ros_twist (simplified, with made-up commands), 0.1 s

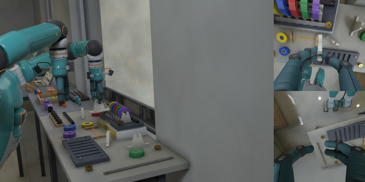R 357 -256 263, 0 0 -100, 0 100 0, 25, tips 0 -22 130, 12 20 130, -12 20 130. L 482 105 186, 0 2 -100, 31 -95 -2, 6, tips 0 12 145, 12 -11 147, -12 -10 146. Base. Camera 450 -1346 487, 14 97 -18, 99 -15 -6

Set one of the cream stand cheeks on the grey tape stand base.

right_twist: {linear: {x: 0.000, y: 0.000, z: 0.000}, angular: {x: 0.00, y: 0.00, z: 0.00}}
right_gripper: {position: 0.025}
right_thumb: {thumb_x: 0.000, thumb_y: 0.000, thumb_z: 0.000}
right_index: {index_x: 0.000, index_y: 0.000, index_z: 0.000}
right_middle: {middle_x: 0.000, middle_y: 0.000, middle_z: 0.000}
left_twist: {linear: {x: -0.066, y: -0.256, z: -0.063}, angular: {x: 0.02, y: 0.00, z: -0.18}}
left_gripper: {position: 0.000}
left_thumb: {thumb_x: 0.000, thumb_y: 0.000, thumb_z: 0.000}
left_index: {index_x: 0.000, index_y: 0.000, index_z: 0.000}
left_middle: {middle_x: 0.000, middle_y: 0.000, middle_z: 0.000}
cmd_vel: {linear: {x: 0.000, y: 0.000}, angular: {z: 0.00}}
